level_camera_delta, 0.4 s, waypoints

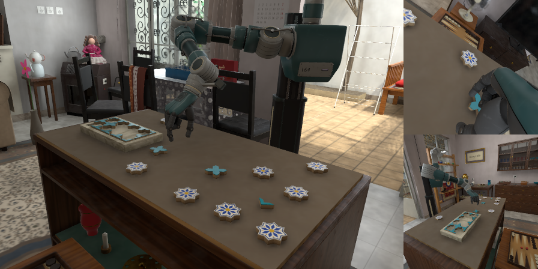R -61 331 918, 0 100 0, -78 0 -62, 31, tips 15 15 124, 15 79 126, 6 43 74, -10 41 65, -21 39 59. Base. Camera 1229, 1 33 94, 100 -3 0

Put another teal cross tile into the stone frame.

R609516372499490500501t500500500i500500500m500500500r500500500l500501500 B500500500
